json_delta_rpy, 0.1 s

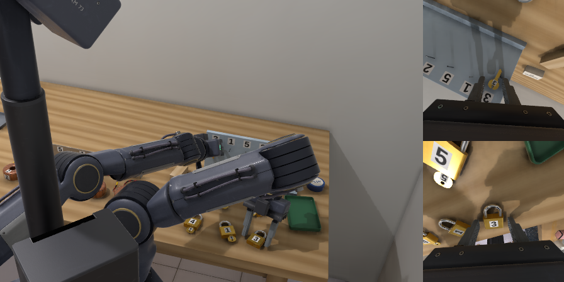R 13 -537 20, -14 34 -93, -93 -35 1, 58. L 286 -591 121, 39 -77 -51, 71 60 -36, 35. Camera -566 123 865, 65 -54 -54, -60 -80 7

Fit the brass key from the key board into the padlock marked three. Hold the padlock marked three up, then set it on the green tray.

{}
